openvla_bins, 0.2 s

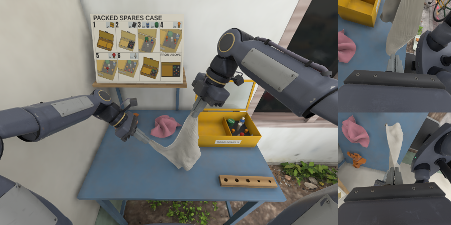R 86 1 481, -36 74 57, 38 67 -64, 2. L -93 109 568, 65 64 42, 6 51 -86, 1. Base. Head 0 41. Camera 697, 0 -75 -66

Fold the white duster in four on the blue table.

126 132 133 123 130 143 0 116 121 123 133 122 136 0 128 128 128 128 128
